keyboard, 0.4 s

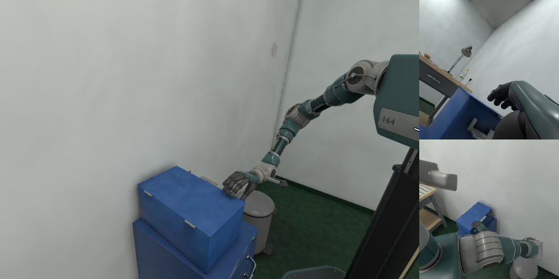R 119 471 591, -59 56 -58, -40 -83 -39, 83, tips 15 -2 125, 21 95 126, 4 96 125, -13 96 122, -28 96 106. Camera 612, 2 39 92, 100 -6 0

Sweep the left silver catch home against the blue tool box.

> a11 r4 s22 i5 l4 x1
